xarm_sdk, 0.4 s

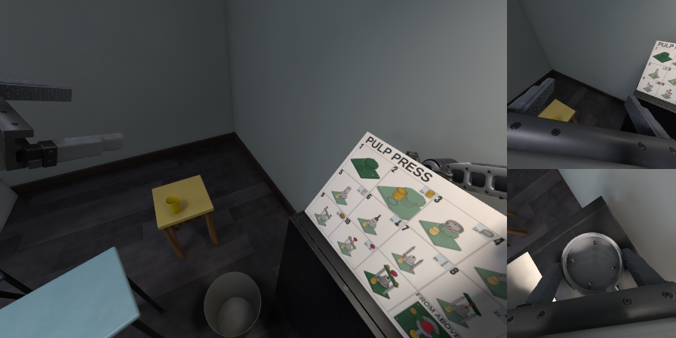R 481 -556 24, 40 -5 -91, -12 -99 0, 91. L 425 150 424, 69 -61 -39, -72 -63 -30, 110. Base. Head -12 42. Camera 122 -18 560, 73 -16 -66, -21 -98 0
right.set_servo_cartesian([480.6, -555.6, 23.5, 180.0, -23.9, -7.0])
right.set_gripper_position(706)
left.set_servo_cartesian([424.6, 149.5, 423.8, -142.7, -60.6, -82.3])
left.set_gripper_position(850)
base.move(0.0, 0.0, 0.0)
head.move(-12.4, 41.7)

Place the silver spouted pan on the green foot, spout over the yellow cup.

right.set_servo_cartesian([478.4, -554.4, 76.7, 179.9, -23.8, -10.7])
right.set_gripper_position(657)
left.set_servo_cartesian([424.5, 149.5, 423.8, -142.6, -60.6, -82.3])
